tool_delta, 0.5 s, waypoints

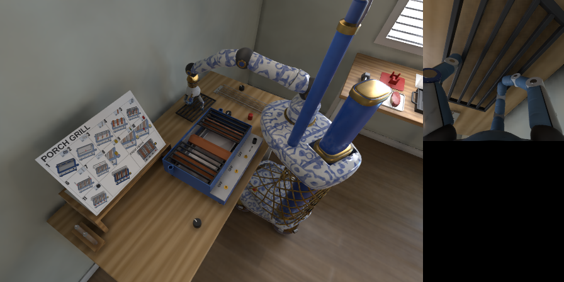R -83 992 1109, 0 100 1, -81 0 58, 62, tips 0 -68 146, 7 24 140, -7 24 140. Base. Camera 1020, 2 77 63, 100 -3 0

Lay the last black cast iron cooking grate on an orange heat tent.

R514484379501500491485t500563483i501462489m500463489 B500500500
